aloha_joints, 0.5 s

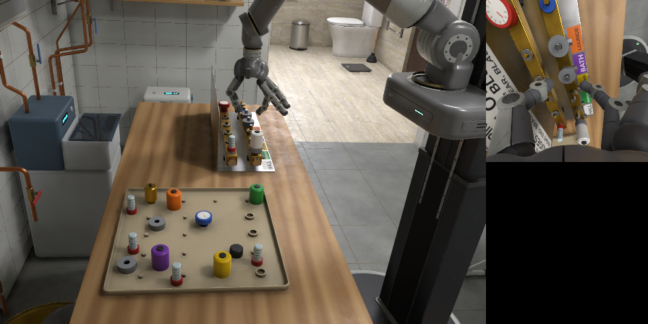R joints 15 55 -45 100 35 57 109, 432 -418 118, -1 1 -100, -89 46 1, 49, tips 0 -37 176, 30 124 157, 0 35 178, -30 123 159. Torso joints 891. Base. Camera 891 944 677, -28 -84 -47, -96 28 6
[0.261, 0.953, -0.790, 1.740, 0.606, 0.994, 1.900, 0.32, 0.000, -0.037, 0.176, 0.030, 0.124, 0.157, 0.000, 0.035, 0.178, -0.030, 0.123, 0.159, 0.891, 0.000, 0.000, 0.000]

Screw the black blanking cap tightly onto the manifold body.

[0.056, 0.742, -0.813, 1.919, 0.468, 0.957, 1.778, 0.34, 0.000, -0.039, 0.176, 0.030, 0.125, 0.157, 0.000, 0.036, 0.178, -0.030, 0.125, 0.157, 0.891, 0.000, 0.000, 0.000]
